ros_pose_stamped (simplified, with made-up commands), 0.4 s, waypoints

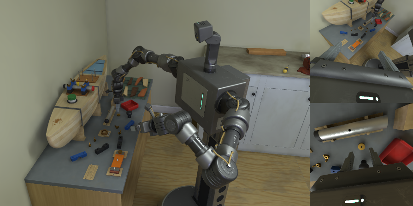R 287 -718 72, 0 0 -100, -52 -85 0, 46. L 457 85 488, 0 -82 -57, -100 1 -3, 110. Base. Camera 938 1053 1273, -41 -75 -52, -89 46 4
right_pose: {position: {x: 0.2874, y: -0.7176, z: 0.0717}, orientation: {x: -0.962, y: 0.273, z: 0.001, w: 0.002}}
right_gripper: {position: 0.0457}
left_pose: {position: {x: 0.4566, y: 0.0853, z: 0.4878}, orientation: {x: 0.617, y: -0.634, z: 0.335, w: 0.323}}
left_gripper: {position: 0.1100}
base: {forward: 0.0000, left: 0.0000, turn_left: 0.000}

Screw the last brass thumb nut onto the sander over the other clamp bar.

right_pose: {position: {x: 0.2851, y: -0.7163, z: 0.0171}, orientation: {x: -0.982, y: 0.191, z: 0.000, w: -0.001}}
left_pose: {position: {x: 0.4567, y: 0.0852, z: 0.4878}, orientation: {x: 0.618, y: -0.634, z: 0.335, w: 0.323}}
base: {forward: 0.0001, left: 0.0000, turn_left: 0.000}
